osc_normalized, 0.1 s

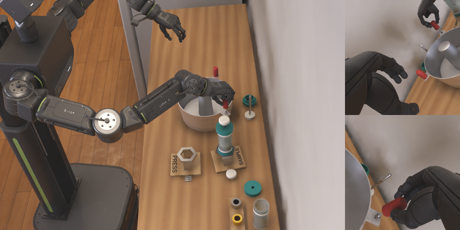R 710 10 978, 25 2 -97, 80 56 22, 14, tips 13 26 104, 20 53 105, 5 52 105, -9 36 47, -18 35 43. L 497 249 1063, 29 3 -96, -90 35 -26, 42, tips 12 -12 104, 20 -66 105, 5 -67 105, -9 -34 55, -18 -33 50. Camera 871 -1217 2223, -20 66 -72, 98 18 -10

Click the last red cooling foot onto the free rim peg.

[0.000, 0.000, 0.000, 0.000, 0.000, 0.000, 0.99, 0.000, 0.000, 0.000, 0.000, 0.000, 0.000, 0.000, 0.000, 0.000, 0.000, 0.000, 0.000, 0.000, 0.000, 0.000, 0.000, 0.000, 0.000, 0.000, 0.000, 0.000, -0.05, 0.000, 0.000, 0.000, 0.000, 0.000, 0.000, 0.000, 0.000, 0.000, 0.000, 0.000, 0.000, 0.000, 0.000, 0.000]
